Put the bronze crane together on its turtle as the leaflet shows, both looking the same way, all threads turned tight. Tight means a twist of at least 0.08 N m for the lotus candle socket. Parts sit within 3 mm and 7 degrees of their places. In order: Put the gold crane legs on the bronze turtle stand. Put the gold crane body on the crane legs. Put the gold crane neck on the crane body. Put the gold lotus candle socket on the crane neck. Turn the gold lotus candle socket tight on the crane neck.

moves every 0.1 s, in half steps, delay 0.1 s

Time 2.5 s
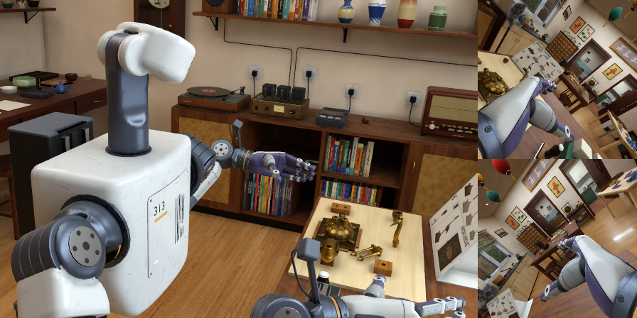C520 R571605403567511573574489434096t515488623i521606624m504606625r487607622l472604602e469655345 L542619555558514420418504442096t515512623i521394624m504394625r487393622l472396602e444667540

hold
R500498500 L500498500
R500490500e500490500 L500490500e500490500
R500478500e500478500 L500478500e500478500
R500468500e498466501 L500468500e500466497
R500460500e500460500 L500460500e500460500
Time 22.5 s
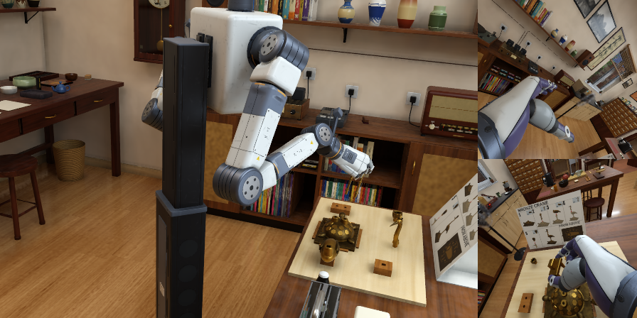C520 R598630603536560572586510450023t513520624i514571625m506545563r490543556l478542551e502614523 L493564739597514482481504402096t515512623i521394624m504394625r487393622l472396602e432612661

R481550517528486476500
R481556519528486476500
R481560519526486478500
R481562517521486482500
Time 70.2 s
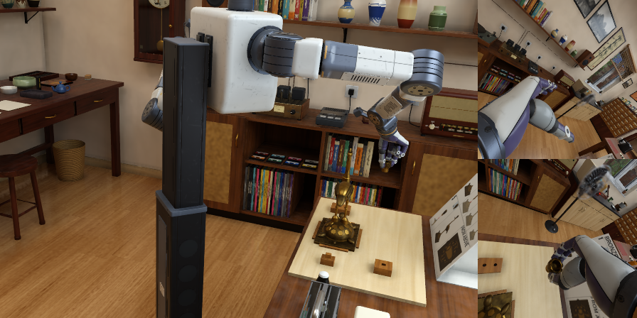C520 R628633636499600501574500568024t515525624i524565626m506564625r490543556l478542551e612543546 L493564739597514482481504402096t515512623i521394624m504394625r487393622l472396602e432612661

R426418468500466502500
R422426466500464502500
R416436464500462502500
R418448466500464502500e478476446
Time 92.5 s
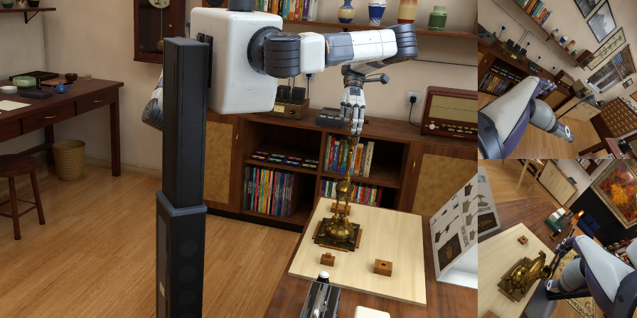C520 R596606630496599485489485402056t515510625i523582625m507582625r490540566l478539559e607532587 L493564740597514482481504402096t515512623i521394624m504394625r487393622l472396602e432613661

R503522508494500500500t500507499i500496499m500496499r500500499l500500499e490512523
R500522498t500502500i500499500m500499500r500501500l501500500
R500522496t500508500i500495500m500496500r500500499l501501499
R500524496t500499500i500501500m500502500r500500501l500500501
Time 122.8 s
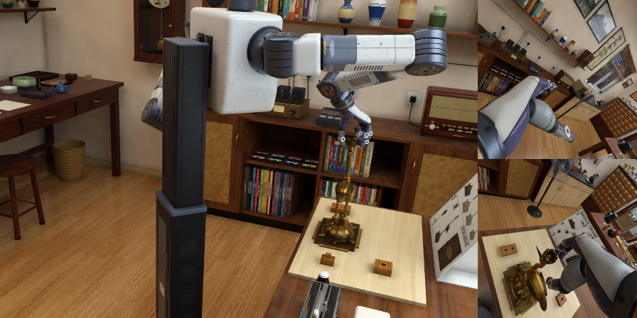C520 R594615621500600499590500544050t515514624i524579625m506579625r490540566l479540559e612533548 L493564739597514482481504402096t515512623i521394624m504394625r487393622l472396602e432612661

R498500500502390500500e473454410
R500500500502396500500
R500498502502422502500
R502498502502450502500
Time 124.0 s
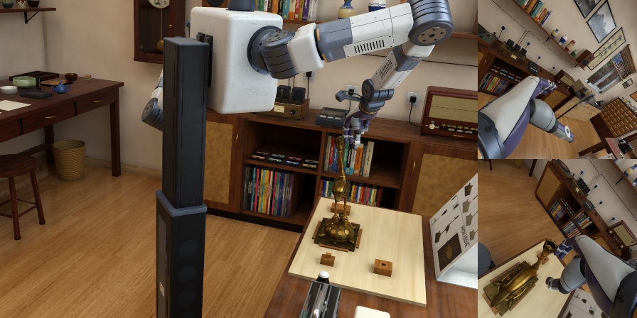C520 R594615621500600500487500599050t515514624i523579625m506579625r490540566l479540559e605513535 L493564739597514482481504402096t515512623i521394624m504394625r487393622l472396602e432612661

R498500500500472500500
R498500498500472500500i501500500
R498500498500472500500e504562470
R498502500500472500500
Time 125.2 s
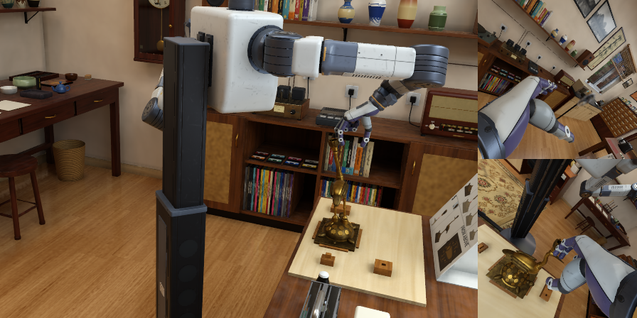C520 R594614621499600501400499509049t515514624i525578625m506578625r490540566l479540559e612541543 L493564739597514482481504402096t515512623i521394624m504394625r487393622l472396602e432612661

R500502500498392498500i499501501m500502501
R500500500500390498500e497482594
R500502500500390498500e494474584
R502500500498392496500 Le500500500
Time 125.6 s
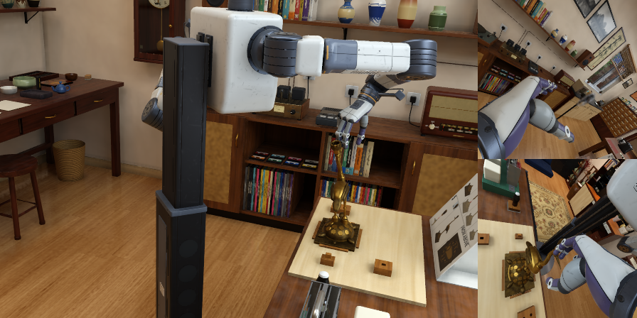C520 R594615621499600501424500436050t515514624i524580626m506578625r490540566l479540559e612540562 L493564739597514482481504402096t515512623i521394624m504394625r487393622l472396602e432612661

R500500498498398498500m501502500e490480557
R500500498498414498500
R502498500500438498500
R502502500500468498500m500499500
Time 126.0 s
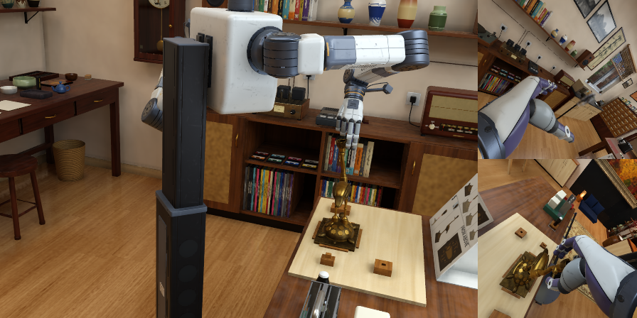C520 R594614621499600500481500402051t515514624i524580626m507580625r490540566l479540559e611535574 L493564739597514482481504402096t515512623i521394624m504394625r487393622l472396602e432612661

hold
R500500500
hold
hold
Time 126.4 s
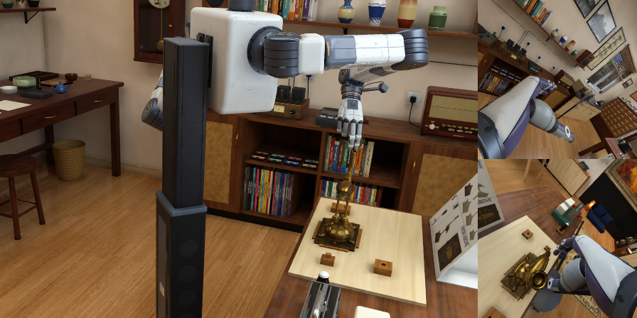C520 R594615621500600500489500401050t515514624i524580626m507579625r490540566l479540559e610535575 L493564739597514482481504402096t515512623i521394624m504394625r487393622l472396602e432612661

hold
R500500502
hold
hold
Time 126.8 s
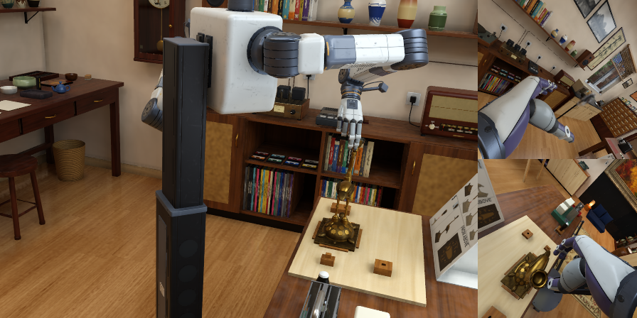C520 R594614621500600500489500401050t515514624i524580626m507579625r490540566l479540559e610535575 L493564739597514482481504402096t515512623i521394624m504394625r487393622l472396602e432612661

Rt500497501i500503500m500504500
Rt500490501i500510500m500510500
hold
Rt500492500
Rt500497500
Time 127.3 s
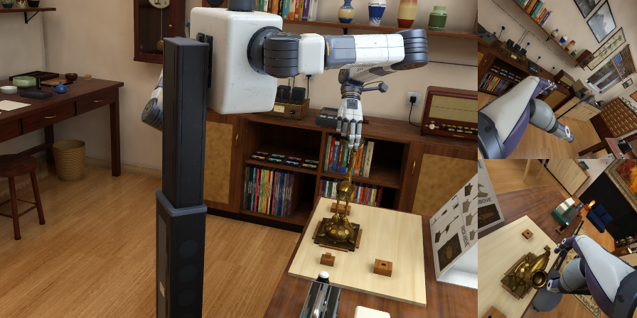C520 R594614621500600500488500401065t515507625i524587626m507587626r490540566l479540559e610535575 L493564739597514482481504402096t515512623i521394624m504394625r487393622l472396602e432612661

R500498500
R500492500
R500484500
R500476500
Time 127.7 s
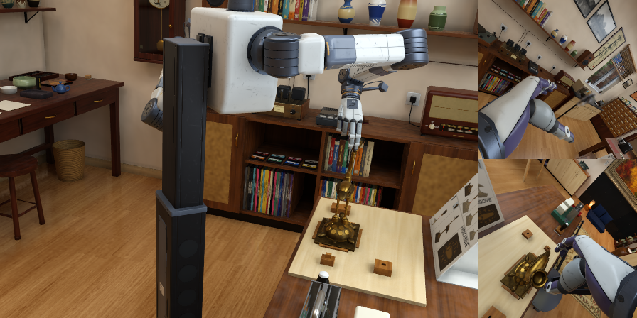C520 R594614621500600500488500401070t515504625i524589626m507589625r490540566l479540559e610534575 L493564739597514482481504402096t515512623i521394624m504394625r487393622l472396602e432612661

R500472500e498476498
R500470500
R500470500
R500472500
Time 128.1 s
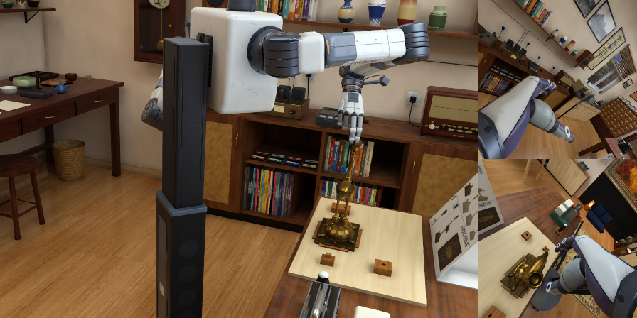C520 R594608621500600500488500401070t515504625i524589626m507589625r490540566l479540559e610530574 L493564739597514482481504402096t515512623i521394624m504394625r487393622l472396602e432612661

R500478500
R500486500
R500492500
hold
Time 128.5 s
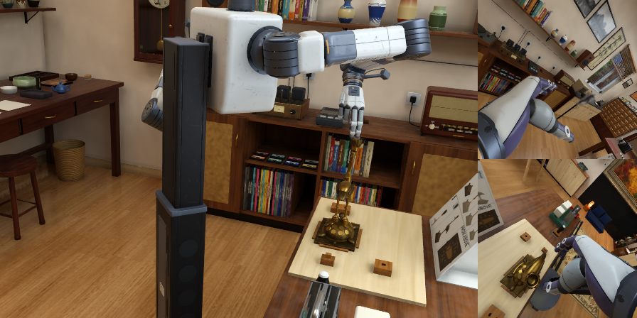C520 R594604621500600500488500401070t515504625i524589626m507589625r490540566l479540559e610528573 L493564739597514482481504402096t515512623i521394624m504394625r487393622l472396602e432612661

hold
hold
R504502504498504502500t500507500i500492500m500495500
R507504509496510502500t500509500i500491500
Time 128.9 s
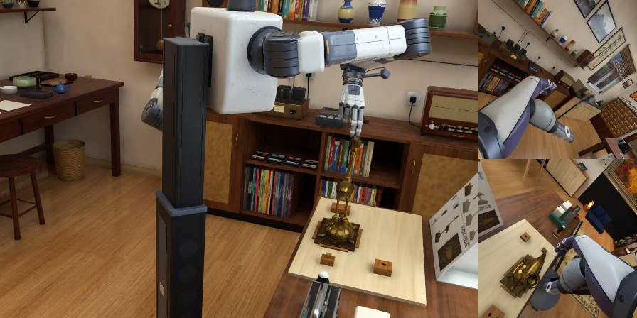C520 R594603621500600500488500401070t515504625i524589626m507589625r490540566l479540559e610528573 L493564739597514482481504402096t515512623i521394624m504394625r487393622l472396602e432612661

R511506515492518503500i500497500m500495500
R514508521490526505500t500502500i500497500m500495500
R518510525487530507500t500498500i500500499m500499500
R518510525488532505500t501507499i499494499m500496499r500500499
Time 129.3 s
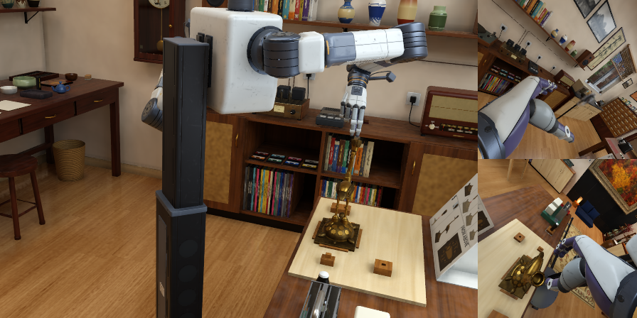C520 R596605624496600494474493404056t515512625i524582626m507582626r490540566l479540559e610531577 L493564739597514482481504402096t515512623i521394624m504394625r487393622l472396602e432612661

R518510525486532505500t500502500i500499500m500498500r500500501e491522533
R518510523486532505500t501509499i500494500m500493499r500500499e489518537
R518512523488530505500t500498500i500501500m500500501r500500501
R514514521490526505500m500501500
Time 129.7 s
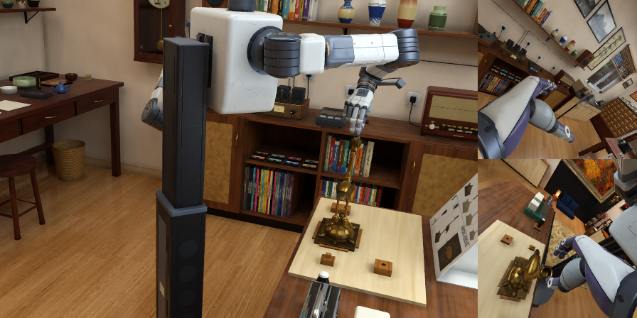C520 R600607629490598485453482414046t515517624i524578625m507578625r490540565l479540559e608535584 L493564739597514482481504402096t515512623i521394624m504394625r487393622l472396602e432612661

R509516513494518504500i500503500
R504520504496510502500
R500522498
R496524496
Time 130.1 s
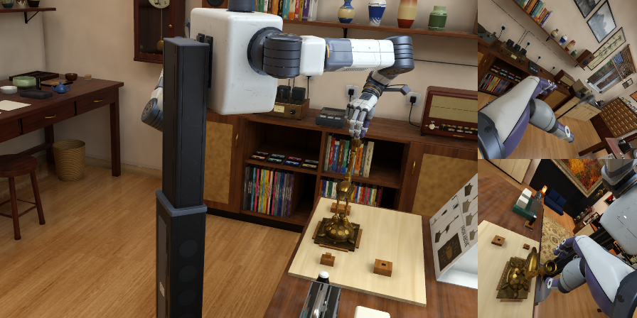C520 R601610631485597482443477421052t515513624i524580625m507580625r490540566l479540559e607541589 L493564739597514482481504402096t515512623i521394624m504394625r487393622l472396602e432613661

R496524496500500500500
R498522496
R498518496
R498512498
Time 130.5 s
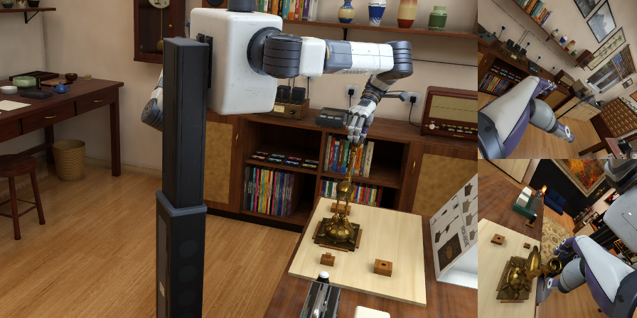C520 R601615630485597482443477421052t515513624i524580625m507580625r490540566l479540559e607544588 L493564739597514482481504402096t515512623i521394624m504394625r487393622l472396602e432613661

hold
hold
hold
Rt500513500i500488500m500488500
hold
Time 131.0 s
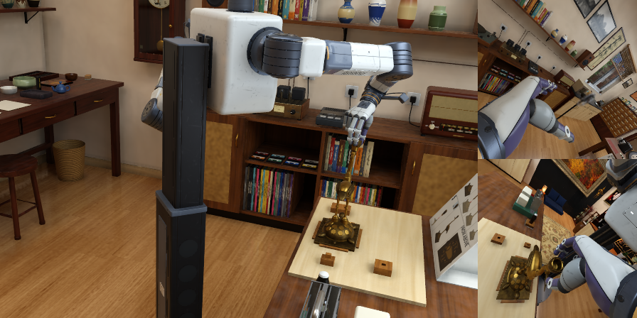C520 R600616630485597482443477421052t515513624i524580625m507580625r490540566l479540559e607545588 L493564739597514482481504402096t515512623i521394624m504394625r487393622l472396602e432613661

Rt500512500i500488500m500488500
Rt500504499i500498500m500498499
Rt501515495i499494498m499494497r500501498l500500499
Rt502527490i498488496m499488495r500500497l500500497
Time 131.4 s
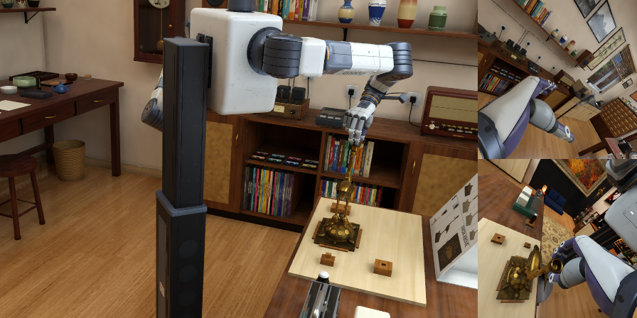C520 R600616630485597482443477421027t515526625i524568625m507568625r490540566l479540559e607545588 L493564739597514482481504402096t515512623i521394624m504394625r487393622l472396602e432613661

Rt503531488i498485495m499485494l501500497
Rt503530488i498484495m500484494r500500497
Rt503532487i498481494m500481493r500500497l501501498
Rl500500498
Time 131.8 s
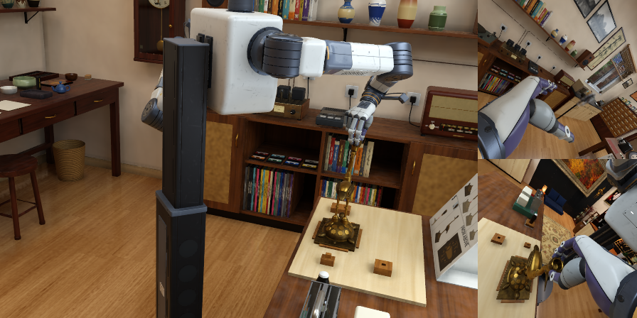C520 R600616630485597482443477421023t515530623i523567625m506568624r490540563l479540556e607545588 L493564739597514482481504402096t515512623i521394624m504394625r487393622l472396602e432613661

Rt503531487i498482494m499482493r500500497l500500498
Rt503528489i498486495m499485494l500500498
Rt502524491i498488496m499488495r500501497l500501498
Rt502519494i498490498m500490497l500501498
R498498496502500498500t502517495i498491498r500501498l500501498
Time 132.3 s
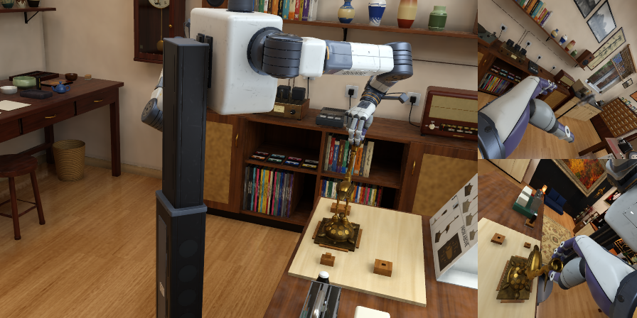C520 R600616630485597482443477421023t515529624i524566625m506567625r490540559l479540553e607545588 L493564739597514482481504402096t515512623i521394624m504394625r487393622l472396602e432613661

R495498492504500496500t501516495i499492498m500491497
R493498489504500496500t501515496r499501499l500501499e507486484
R493498487506500494500t501513496i499493498m499492497r499501499e507482481 Le502496496
R491498487506500494500t501514496
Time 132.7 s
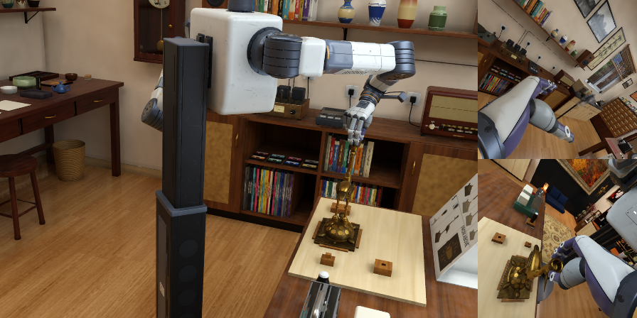C520 R600616629487598484443480420023t515528624i524566625m507567625r490541557l478541551e608543586 L493564739597514482481504402096t515512623i521394624m504394625r487393622l472396602e432613662

R491498487506500496500t501517495i498492498m500491497r500501499
R491498487506500496500t502520494i498491497m500490496r500502499
R493496487506500494500t502522493i499490497m500489496
R493498487506500494500i499489497
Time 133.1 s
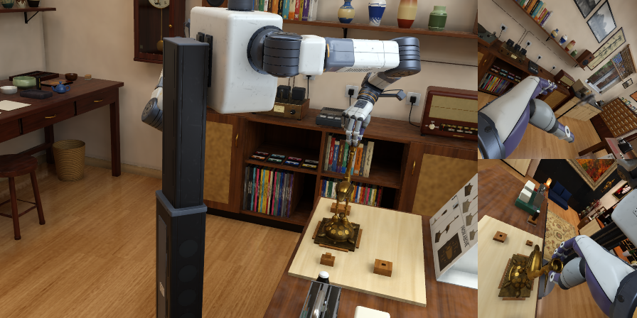C520 R598615626491599489443486419023t515528624i523566625m506567625r490542556l478542551e609540581 L493564739597514482481504402096t515512623i521394624m504394625r487393622l472396602e432612661

R491498487506502496500
R491498487506500496500
R493498487504500494500
R493498489504500494500
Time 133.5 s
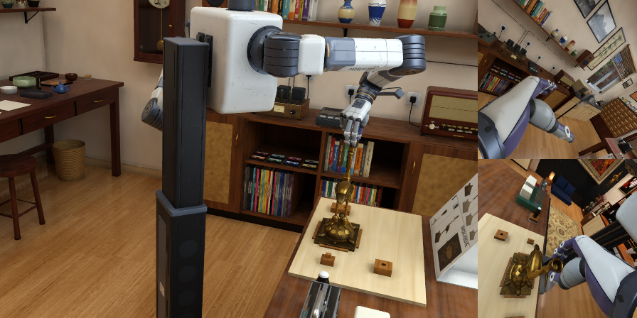C520 R596615624495600494442492419023t515528624i524566625m506567625r490543556l478542551e610538576 L493564739597514482481504402096t515512623i521394624m504394625r487393622l472396602e432612661

R491498487506500496500t502520494i498490497
R491498487506500496500
R493498489506500496500
R495498492504500496500t502519494i499491497m500490496
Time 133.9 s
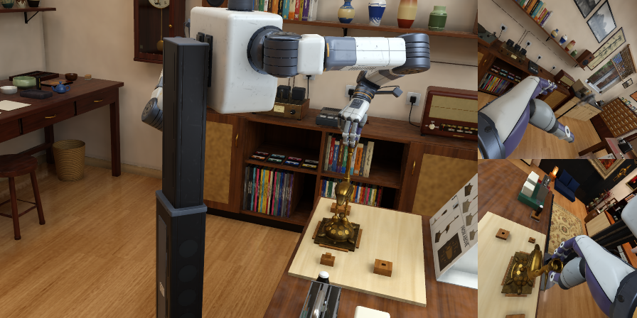C520 R595614622498600498442497419023t515528624i524566625m506567625r490543556l478542551e611537572 L493564739597514482481504402096t515512623i521394624m504394625r487393622l472396602e432612661

R496498496e500492494
Re500494498
hold
hold
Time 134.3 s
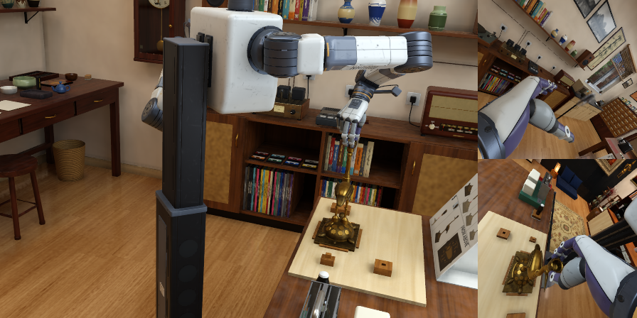C520 R594614621500600500442500419023t515528624i524565625m507567625r490543556l478542551e612536570 L493564739597514482481504402096t515512623i521394624m504394625r487393622l472396602e432612661

hold
R500498500500512500500
R500498502500528500500t504529489i497486495m499486494
R502500502500560500500t504533486i497484494m499484493e504504468
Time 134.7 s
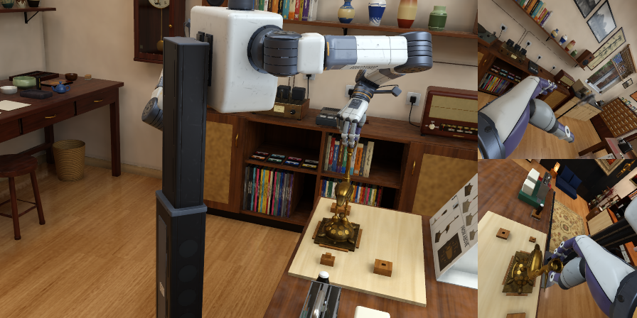C520 R594614621500600500439500421023t515528624i524565625m507567625r490543556l478542551e612536569 L493564739597514482481504402096t515512623i521394624m504394625r487393622l472396602e432612661

R500500500500588500500t505534486i497483494m499482493
R500498498500602500500t505534486i498482494e504502422
R500498498502606500500 Le498504504
R500498500502604500500t504532487i498484495m500484494
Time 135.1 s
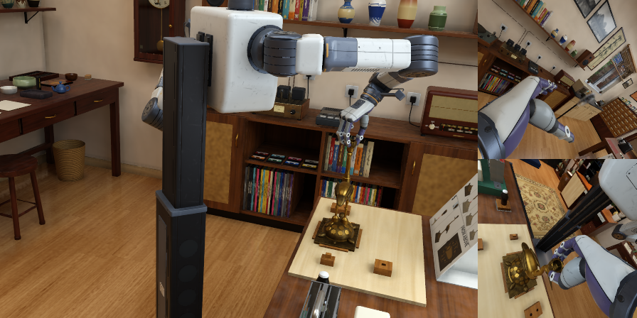C520 R594614621500600500406500465022t515528624i523565625m506566625r490543556l478542551e613537559 L493564739597514482481504402096t515512623i521394624m504394625r487393622l472396602e432612661

R500498500500606500500t503530488i498486495m500485494
R498500498500604500500t503527490i498487496m499487495e485492405
R500500498502606500500t503525491i498488496 Le500500500
R498500500502606500500t503523493i498489497m499488496
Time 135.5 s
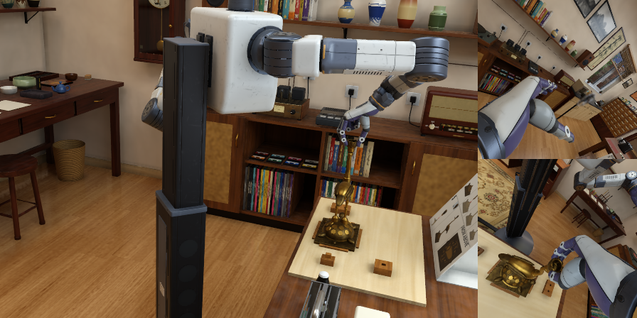C520 R594614621500600499408501538022t515528624i524565625m507566625r490543556l478542551e611536541 L493564739597514482481504402096t515512623i521394624m504394625r487393622l472396602e432613661

R498500500502602500500t503522493m500489496
R498500500502590500500t502521493i498490497e481468454
R498498500502568500500t502521494m500490496e486482471
R498498502500538500500t502520494
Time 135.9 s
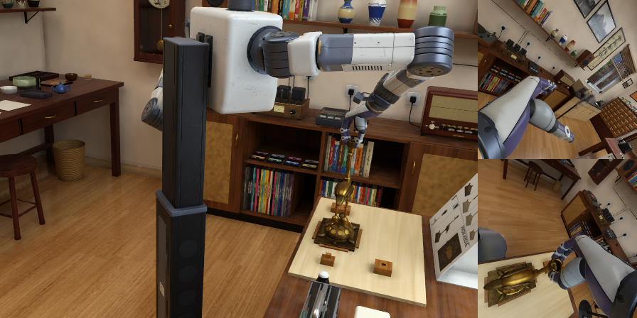C520 R594614621500600500456500590023t515528624i524565625m506566625r490543556l478542551e607530528 L492564739597514482481504402096t515512623i521394624m504394625r487393622l472396602e432612661

R500498502500516500500t503521493m500489496
Rt505522493e498504494
hold
Rt505524492i498489496m499488495
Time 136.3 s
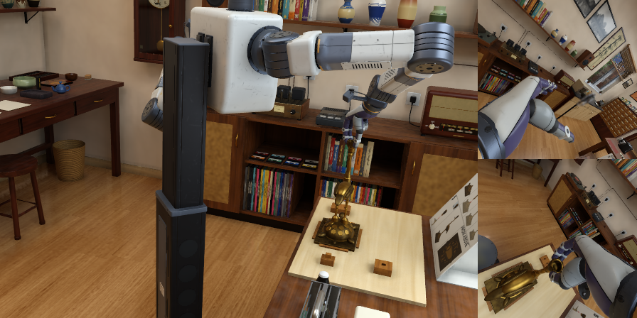C520 R594614621500600500472500596023t513528624i524565625m506567625r490543556l478542551e606529526 L493564739597514482481504402096t515512623i521394624m504394625r487393622l472396602e432612661

Rt505524492
R500498500500510500500e498500494
R500498500500522500500e497504490
R498498500500530500500t506525491m500487495e495514484
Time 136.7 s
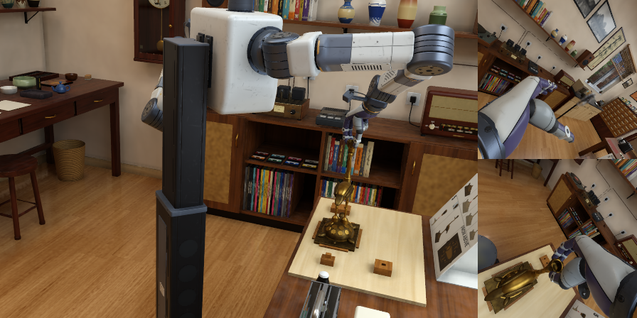C520 R594614621500600500474500597023t514528624i524565625m506566625r490543556l478542551e606529525 L493564739597514482481504402096t515512623i521394624m504394625r487393622l472396602e432612661

R500498500500528500500e495522482
R500498500500518500500
hold
hold
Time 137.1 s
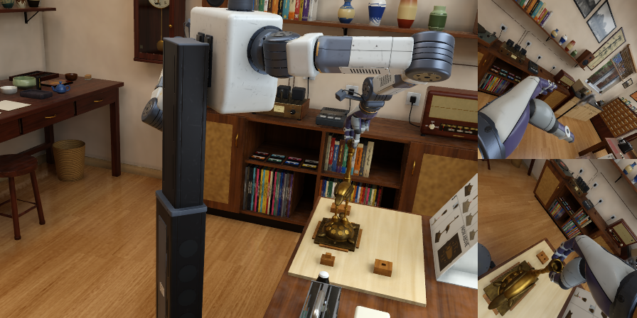C520 R594614621500600500491500600023t514528624i524565625m506567625r490543556l478542551e605533522 L493564739597514482481504402096t515512623i521394624m504394625r487393622l472396602e432612661

hold
R500498500500494500500
R500498500500486500500
R500498500502480500500
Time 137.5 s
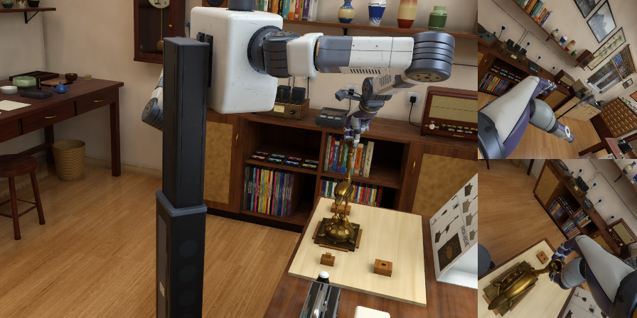C520 R594614621500600500490500599023t514528624i524565625m506566625r490543556l478542551e605533522 L493564739597514482481504402096t515512623i521394624m504394625r487393622l472396602e432612661

R500498502502478500500
R498498502500476500500
R498498500500478500500
R500498500500486500500i498487496
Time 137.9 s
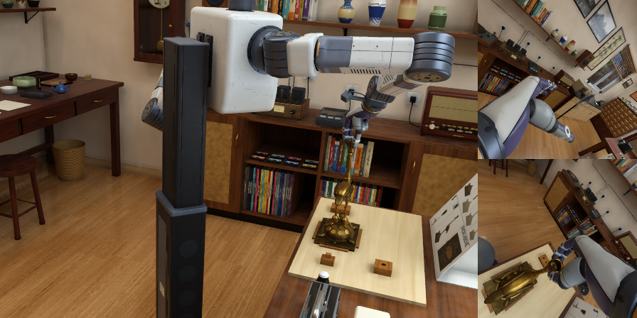C520 R594614621500600500474500597023t517528624i524566625m506566625r490543556l478542551e605533523 L493564739597514482481504402096t515512623i521394624m504394625r487393622l472396602e432612661

hold
Rt501525492i498486496
hold
R498500500500504500500
